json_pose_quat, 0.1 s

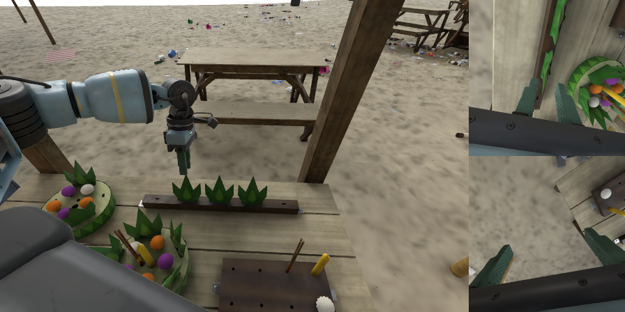R 325 -327 336, 0 0 -100, 0 100 0, 110. L 483 324 147, -28 -10 -96, -90 -32 29, 28. Base. Head 23 42. Camera 154 32 569, 68 29 -67, 39 -92 0
{"right": {"position": [0.325, -0.327, 0.336], "rotation": [0.001, 0.000, 1.000, 0.001], "gripper": 0.110}, "left": {"position": [0.483, 0.324, 0.147], "rotation": [0.121, 0.809, -0.568, -0.086], "gripper": 0.028}, "base": [0.000, 0.000, 0.000], "head": [0.396, 0.734]}

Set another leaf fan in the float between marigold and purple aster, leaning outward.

{"left": {"position": [0.477, 0.323, 0.127]}}
